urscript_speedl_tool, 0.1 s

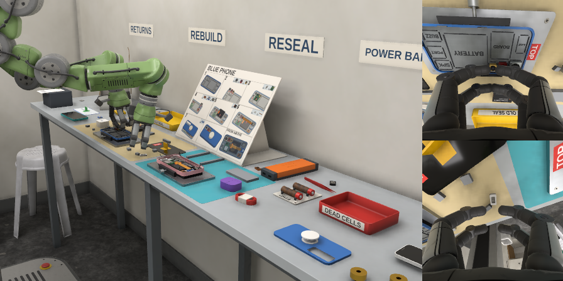R -244 454 1460, -25 97 -4, 15 0 -99, 18, tips 18 -17 131, 18 17 131, -18 17 131, -18 -17 131. L -333 455 1714, 12 99 9, -58 0 81, 6, tips 18 11 131, 18 -11 131, -18 -6 130, -18 5 131. Base. Camera 485, 0 28 96, 100 0 0

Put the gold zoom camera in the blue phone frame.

speedl(in_tool([0.000, 0.000, 0.000, 0.00, 0.00, 0.00]), a=5) # right
rq_move(220) # right
set_thumb([0.000, 0.000, 0.000]) # right
set_index([0.000, 0.000, 0.000]) # right
set_middle([0.000, 0.000, 0.000]) # right
set_ring([0.000, 0.000, 0.000]) # right
speedl(in_tool([0.000, 0.000, 0.000, -0.03, 0.02, 0.00]), a=5) # left
rq_move(255) # left
set_thumb([0.000, 0.000, 0.000]) # left
set_index([0.000, -0.015, 0.005]) # left
set_middle([0.000, -0.010, 0.005]) # left
set_ring([0.000, 0.010, 0.005]) # left
set_base([0.000, 0.000, 0.00])
